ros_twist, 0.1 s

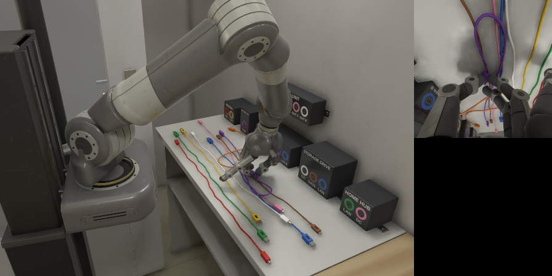R 520 157 29, -3 23 -97, -100 5 4, 5, tips 0 -8 174, 30 124 157, 0 20 178, -30 10 178. Camera 123 -699 648, 22 85 -47, 97 -25 0

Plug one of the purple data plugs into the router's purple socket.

twist: {linear: {x: -0.001, y: -0.004, z: 0.000}, angular: {x: 0.00, y: 0.00, z: -0.55}}
gripper: {position: 0.005}
thumb: {thumb_x: 0.000, thumb_y: 0.000, thumb_z: 0.000}
index: {index_x: 0.000, index_y: 0.000, index_z: 0.000}
middle: {middle_x: 0.000, middle_y: 0.000, middle_z: 0.000}
ring: {ring_x: 0.000, ring_y: 0.000, ring_z: 0.000}
